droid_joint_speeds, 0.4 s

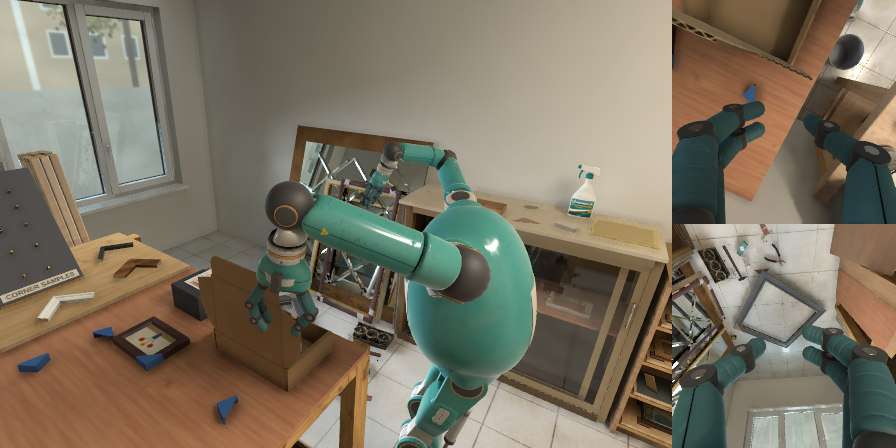R joints 91 96 -51 129 99 -93 -18, 383 -307 128, 36 -7 -93, 24 97 2, 35, tips 0 -27 146, 12 26 147, -12 26 147. L joints 65 126 -46 75 121 -105 -11, 261 626 215, 15 -8 -99, -98 -14 -14, 38, tips 0 28 145, 12 -27 146, -12 -27 146. Torso joints 481. Base. Camera -31 1117 637, 34 -86 -38, -93 -37 2

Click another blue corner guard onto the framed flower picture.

[0.00, 0.00, 0.00, 0.00, 0.00, 0.00, 0.00, 0.72, 0.000, 0.000, 0.000, 0.000, 0.000, 0.000, 0.000, 0.000, 0.000, -0.13, -0.68, 0.00, -0.69, -0.39, -0.01, -0.24, 0.70, 0.000, 0.000, 0.000, 0.000, 0.000, 0.000, 0.000, 0.000, 0.000, 0.000, 0.000, 0.000, 0.000]
